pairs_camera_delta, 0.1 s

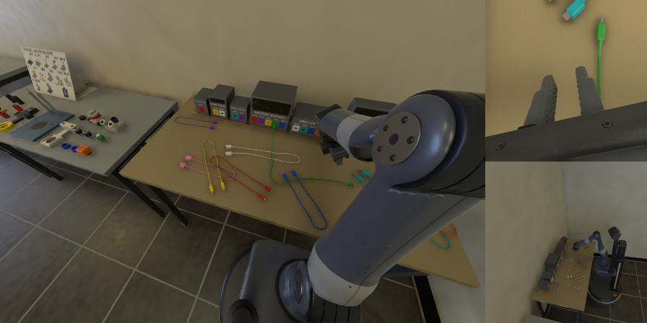R 371 -10 633, 50 52 69, 4 79 -61, 25. Base. Camera 593, 0 -61 -79

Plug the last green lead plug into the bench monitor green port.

position x=+39 y=+37 z=-12 rotation rx=-0.2 ry=+7.3 rz=+9.3 | base forward=+0 left=+0 turn_left=+0.0
